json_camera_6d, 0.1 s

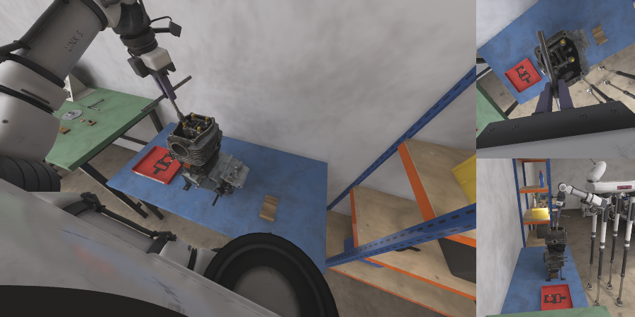R -200 -186 461, 10 53 84, 78 48 -40, 13. Base. Head 21 50. Camera 795, 0 -64 -77
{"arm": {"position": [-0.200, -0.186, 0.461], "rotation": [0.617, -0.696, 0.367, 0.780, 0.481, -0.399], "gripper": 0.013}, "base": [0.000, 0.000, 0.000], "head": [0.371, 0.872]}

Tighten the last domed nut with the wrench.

{"arm": {"position": [-0.200, -0.181, 0.466], "rotation": [0.610, -0.703, 0.364, 0.786, 0.480, -0.391], "gripper": 0.001}, "base": [0.000, 0.000, 0.000], "head": [0.373, 0.871]}
